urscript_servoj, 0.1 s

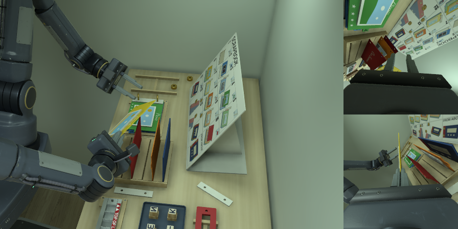R joints -19 46 2 98 73 55 98, 422 161 190, -16 95 -28, 67 -10 -74, 1. L joints 97 13 34 130 88 56 -24, 371 414 148, 93 -19 -30, 35 66 67, 31. Torso joints 465. Base. Camera 784 -551 966, -21 72 -66, 95 30 2
servoj([-0.3387, 0.7993, 0.0406, 1.7180, 1.2681, 0.9622, 1.7179]) # right
rq_move(252) # right
servoj([1.7011, 0.2304, 0.5863, 2.2760, 1.5417, 0.9760, -0.4197]) # left
rq_move(183) # left
set_torso([0.465])
set_base([0.000, 0.000, 0.0000])

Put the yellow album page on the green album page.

servoj([-0.3109, 0.8243, 0.0521, 1.7018, 1.3162, 0.9977, 1.8242]) # right
rq_move(255) # right
servoj([1.6902, 0.2352, 0.6006, 2.2847, 1.5271, 1.0335, -0.5680]) # left
set_base([0.000, 0.000, -0.0003])
